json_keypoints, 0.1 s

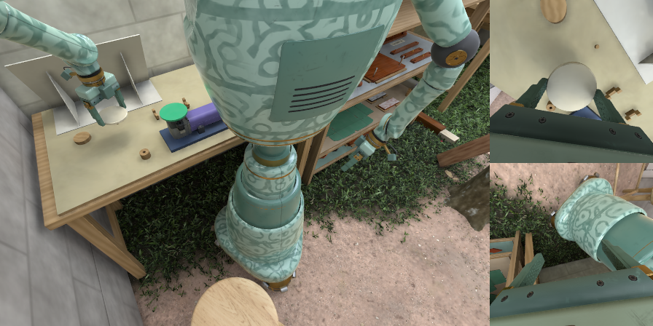R -23 -343 644, 11 44 -89, -53 78 32, 110. L 282 460 887, 0 0 -100, 71 -70 0, 88. Base. Camera -481 255 1408, 60 -21 -77, -34 -94 -1
{"right": {"points": [-36.5, -396.5, 750.4, 11.7, -394.1, 622.7, -57.6, -292.4, 664.7]}, "left": {"points": [281.7, 459.5, 1007.0, 320.6, 421.9, 887.1, 243.9, 498.0, 887.0]}, "base": [0.0, 0.0, 0.000]}

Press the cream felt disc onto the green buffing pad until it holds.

{"right": {"points": [-36.7, -396.7, 750.3, 11.5, -394.2, 622.6, -57.8, -292.6, 664.7]}, "left": {"points": [265.9, 412.0, 1022.0, 300.6, 370.8, 902.1, 230.5, 452.3, 902.0]}, "base": [-0.1, 0.1, 0.000]}
